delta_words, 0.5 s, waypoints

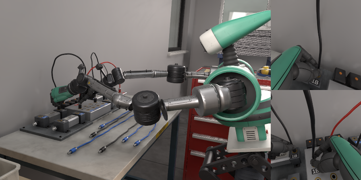R -251 316 1149, -55 76 -35, -60 -6 80, 0, tips 16 40 124, 16 56 127, 7 44 70, -10 41 62, -21 39 57. L -348 320 1110, -23 77 60, 96 8 26, 0, tips 17 -40 125, 16 -58 127, 7 -44 70, -10 -41 62, -22 -40 56. Base. Camera 413, 1 21 98, 100 -5 0

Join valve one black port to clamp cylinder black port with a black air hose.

R left 1 up 3 tipaway 0t501512495i503482494m500500498r500500498l500501498 L up 3 tipaway 0t499492497i502512497m500500500r500500500l500500499 B500500500
